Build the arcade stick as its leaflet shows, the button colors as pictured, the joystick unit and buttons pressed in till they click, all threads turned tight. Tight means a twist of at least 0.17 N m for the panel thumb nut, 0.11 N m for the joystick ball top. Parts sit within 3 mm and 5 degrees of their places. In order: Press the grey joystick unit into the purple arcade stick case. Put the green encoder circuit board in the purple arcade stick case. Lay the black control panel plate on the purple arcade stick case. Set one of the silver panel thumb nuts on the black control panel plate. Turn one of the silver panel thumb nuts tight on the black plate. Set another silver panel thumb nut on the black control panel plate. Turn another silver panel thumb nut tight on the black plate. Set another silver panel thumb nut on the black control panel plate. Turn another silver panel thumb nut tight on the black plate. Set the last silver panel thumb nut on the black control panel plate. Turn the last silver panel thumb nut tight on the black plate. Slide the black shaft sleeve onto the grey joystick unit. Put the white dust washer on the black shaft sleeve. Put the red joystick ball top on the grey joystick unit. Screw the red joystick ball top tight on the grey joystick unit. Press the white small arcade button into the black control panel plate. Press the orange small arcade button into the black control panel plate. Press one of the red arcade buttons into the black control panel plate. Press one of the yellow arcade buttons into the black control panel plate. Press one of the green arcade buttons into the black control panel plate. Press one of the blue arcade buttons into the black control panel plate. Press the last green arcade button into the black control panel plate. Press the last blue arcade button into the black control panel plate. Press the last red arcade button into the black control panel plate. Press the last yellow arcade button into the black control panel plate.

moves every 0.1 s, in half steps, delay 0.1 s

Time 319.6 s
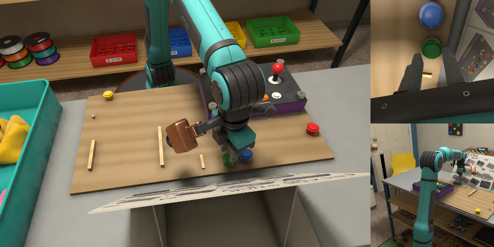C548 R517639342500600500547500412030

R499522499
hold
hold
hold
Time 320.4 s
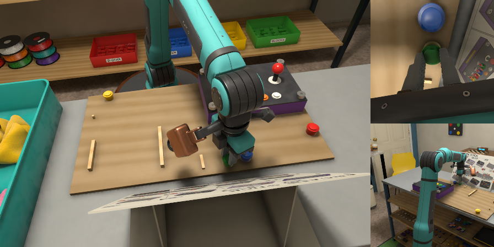C548 R517642342500600500547500412023

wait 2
R500488500500498500500
R500472503500494500500
R506452517500482500500
R513440533500470500500
R522434561500458500500
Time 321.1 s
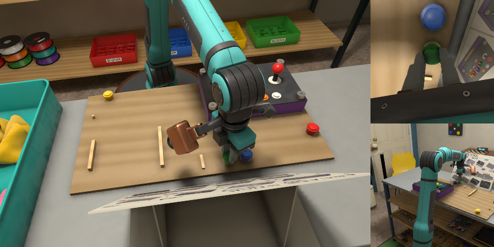C548 R517638343500600500549500413023

R530432585500452500500
R538438606500450500500
R543446618501450499500
R546456624501448499500
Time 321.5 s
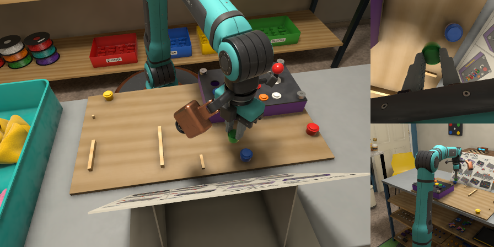C548 R522627355500600499569500427023

R547464630503448500500
R548470631503448500500
R547476633503448500500
R547482633501448499500
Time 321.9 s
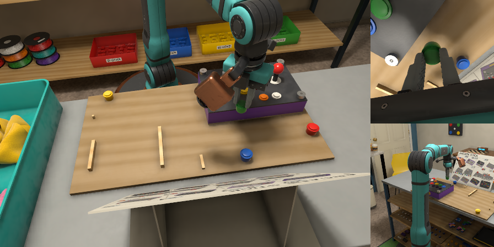C548 R529621375500600500586500450023

R548490631501450499500
R548498631501450499500
R546504624501450499500
R540514610501448499500
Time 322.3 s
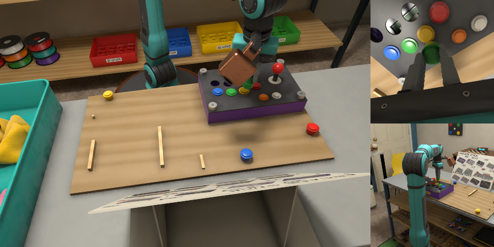C548 R538618399500600500598500479023

R532524589501450499500
R522530561501458499500
R514532538501468499500
R506524520501480499500
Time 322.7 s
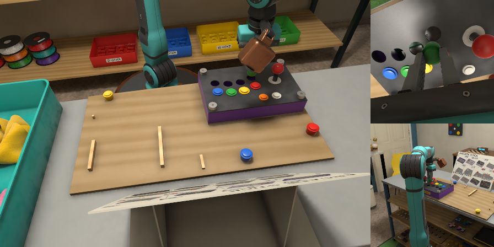C548 R543621413500600500600500505023

hold
R501506501500496500500
hold
hold
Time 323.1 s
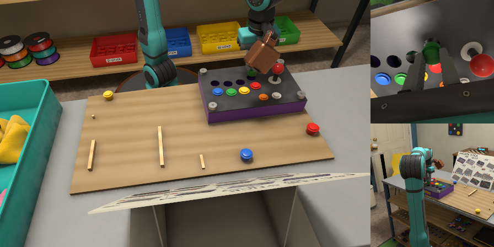C548 R544623415500600500599500511023

hold
R498512496
R498522496
R498530496
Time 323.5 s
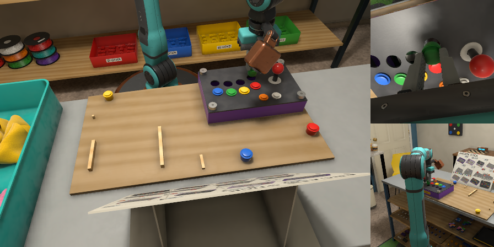C548 R544624415500600500599500511023

R499534499
R499536499
R499536499
R500536497
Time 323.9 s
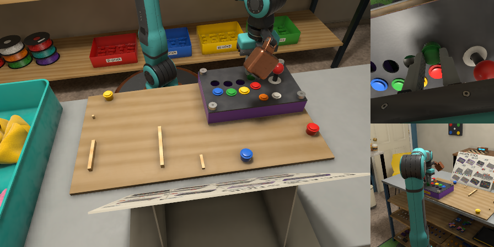C548 R544629415500600500599500511023

R500532497
R500524497
R500518497
R500512497
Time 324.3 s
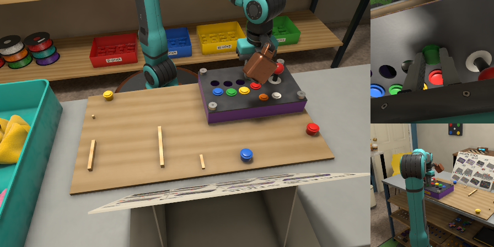C548 R544632415500600500599500511023

R500504497
R500498497
R500494497
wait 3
R500494497500500500510
R500494497500500500507
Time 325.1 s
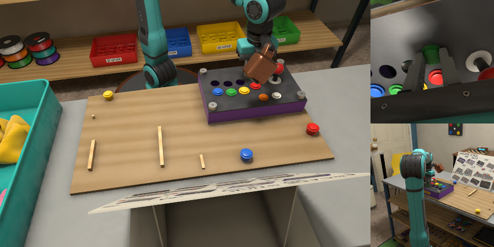C548 R544632415500600500599500511024

hold
hold
hold
hold
R497488494500496500500
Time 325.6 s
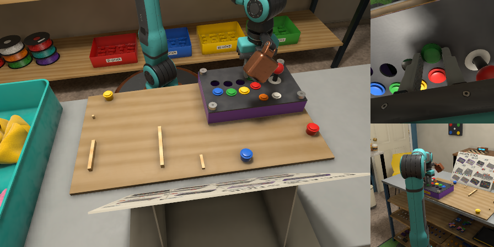C548 R544631415500600500599500511030

R497474486500492500500
R493464466500480500500
R488466442501468499500
R482476413501458499500
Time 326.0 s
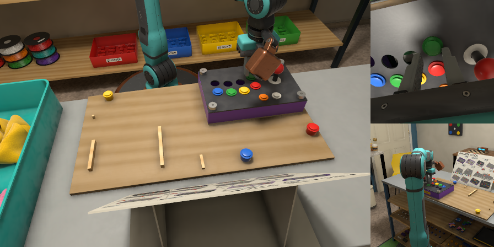C548 R543626411500600500598500520030

R475486388500452500500
R473496369500448500500
R470504361500448500500
R469514357500448500500
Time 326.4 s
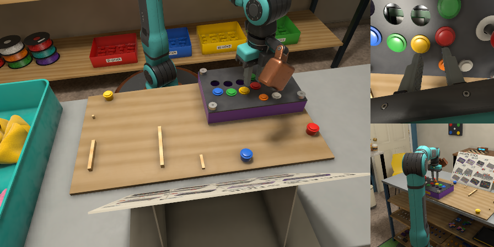C548 R540624393500600500589499546030

R468520354500448500500
R468524354499446501500
R470528355499446501500
R470532361499446501500
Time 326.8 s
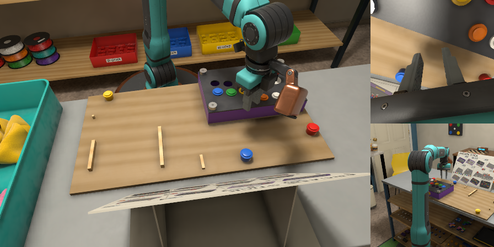C548 R535627370500600500572500570030

R472536368500448500500
R475538385500448500500
R479538405499448499500
R486536430499456499500
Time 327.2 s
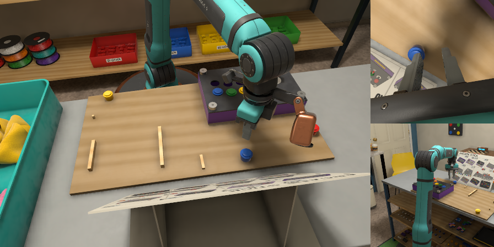C548 R531632353500600501552500585030

R490532452500466500500
R493524472500478500500
hold
hold
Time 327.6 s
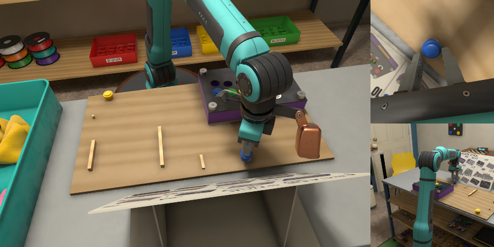C548 R530637346500600500535500594030

hold
hold
R500514497
R501524499
R501530499
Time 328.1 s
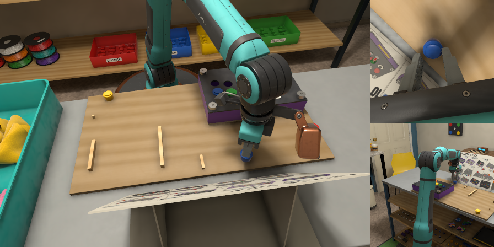C548 R530637346500600500534500594030

R501528499
R500520497
hold
hold
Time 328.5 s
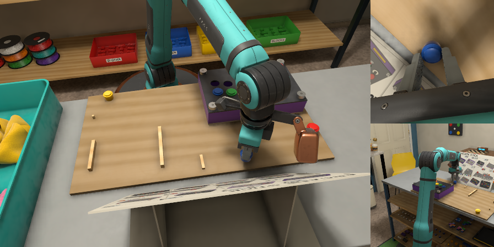C548 R530641346500600500534500594030

hold
hold
R499504499500500500481
hold
hold
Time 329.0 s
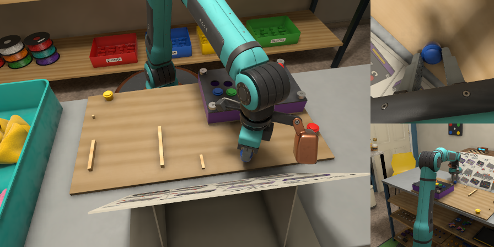C548 R530641346500600500534500594024

hold
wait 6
R499490499500504500500
R499472501500508500500
R499450516500520500500
